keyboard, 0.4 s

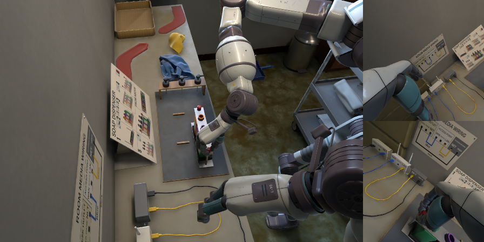R 111 897 519, 0 100 0, -95 0 -30, 5, tips 22 43 153, 34 69 154, 9 68 155. L 122 541 164, 0 100 0, 100 0 -2, 119, tips 21 13 152, 30 -130 154, 6 -130 154. Base. Camera 1054, 0 81 59, 100 0 0

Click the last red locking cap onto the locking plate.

R> x1 thumb -4 -31 13 index 3 16 7 middle 1 14 8
